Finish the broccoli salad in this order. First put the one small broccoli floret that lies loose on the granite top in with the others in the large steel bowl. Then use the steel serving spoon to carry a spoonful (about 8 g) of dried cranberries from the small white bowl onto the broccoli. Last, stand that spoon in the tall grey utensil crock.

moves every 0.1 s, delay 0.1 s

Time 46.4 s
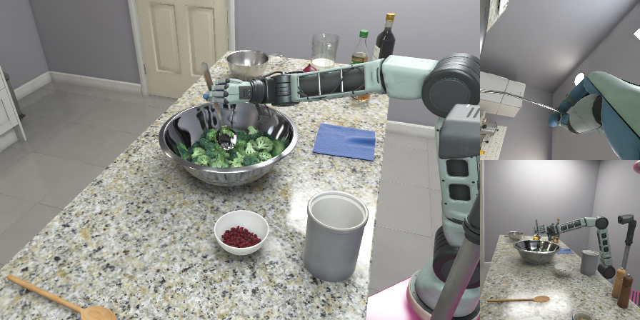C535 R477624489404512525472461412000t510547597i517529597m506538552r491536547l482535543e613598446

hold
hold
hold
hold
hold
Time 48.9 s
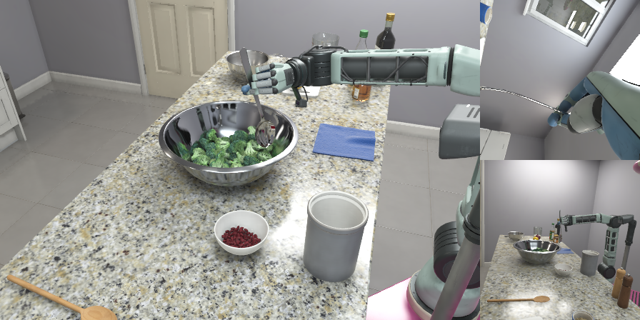C535 R503601447402516490504467406000t510547597i517529597m506538552r491536547l482535543e642593432

R529497457501488499500
R530497456501488498500
R530497456502488498500
R530496456502488499500
R529497457502489499500
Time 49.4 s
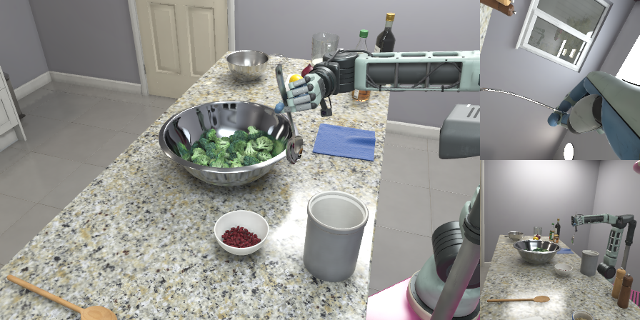C535 R520599423406519470523469408000t510547597i517529597m506538552r491536547l482535543e655593428

R529499458502489499500
R529502459502489499500
R527505461501490499500
R525507464501492499500
R522508470501493499500
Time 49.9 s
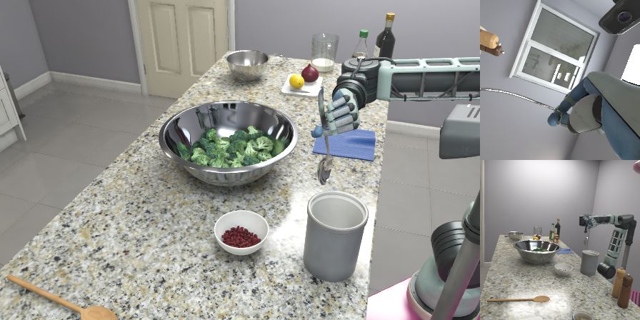C535 R535600400414521453540472413000t510547597i517529597m506538552r491536547l482535543e666595426

R518508477501495499500e512503503
R510504487501497499500
R503501495
hold
hold
